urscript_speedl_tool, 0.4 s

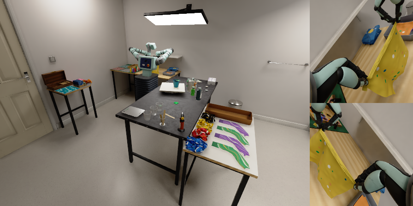R 65 587 2985, -1 100 -4, 27 4 96, 0, tips 12 29 105, 18 40 105, 4 41 105. L -113 597 3087, -4 100 -3, -74 -5 -67, 0, tips 12 -33 105, 18 -42 105, 4 -39 106. Base. Camera 1615, 0 45 89, 100 0 0

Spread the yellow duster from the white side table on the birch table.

speedl(in_tool([-0.028, 0.111, 0.029, -0.07, 0.01, 0.02]), a=5) # right
rq_move(254) # right
set_thumb([0.000, 0.000, 0.000]) # right
set_index([0.000, 0.000, 0.000]) # right
set_middle([0.000, 0.000, 0.000]) # right
speedl(in_tool([-0.036, -0.108, 0.028, 0.07, 0.00, -0.10]), a=5) # left
rq_move(255) # left
set_thumb([0.000, 0.000, 0.000]) # left
set_index([0.000, 0.000, 0.000]) # left
set_middle([0.000, 0.000, 0.000]) # left
set_base([0.000, 0.000, 0.000])
